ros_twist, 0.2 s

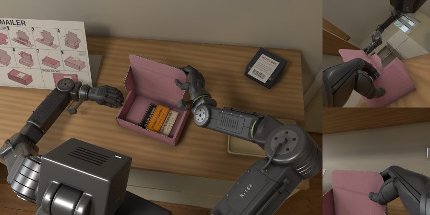R 554 41 248, 22 79 -57, 92 3 39, 17, tips 12 25 104, 17 54 105, 4 55 105, -10 56 102, -23 57 92. L 453 256 67, 18 -74 -65, -15 63 -76, 30, tips 13 -18 105, 17 -60 105, 3 -61 105, -11 -61 102, -23 -63 92. Base. Camera 38 -197 1140, 39 24 -89, 42 -91 -6

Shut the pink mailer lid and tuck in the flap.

right_twist: {linear: {x: 0.006, y: 0.034, z: 0.007}, angular: {x: 0.03, y: -0.69, z: 0.01}}
right_gripper: {position: 0.020}
right_thumb: {thumb_x: 0.000, thumb_y: 0.000, thumb_z: 0.000}
right_index: {index_x: 0.000, index_y: 0.000, index_z: 0.000}
right_middle: {middle_x: 0.000, middle_y: 0.000, middle_z: 0.000}
right_ring: {ring_x: 0.000, ring_y: 0.000, ring_z: 0.000}
right_little: {little_x: 0.000, little_y: 0.000, little_z: 0.000}
left_twist: {linear: {x: 0.000, y: 0.000, z: 0.000}, angular: {x: 0.00, y: 0.00, z: 0.00}}
left_gripper: {position: 0.016}
left_thumb: {thumb_x: 0.000, thumb_y: 0.000, thumb_z: 0.000}
left_index: {index_x: 0.000, index_y: 0.000, index_z: 0.000}
left_middle: {middle_x: 0.000, middle_y: 0.000, middle_z: 0.000}
left_ring: {ring_x: 0.000, ring_y: 0.000, ring_z: 0.000}
left_little: {little_x: 0.000, little_y: 0.000, little_z: 0.000}
cmd_vel: {linear: {x: 0.000, y: 0.000}, angular: {z: 0.00}}
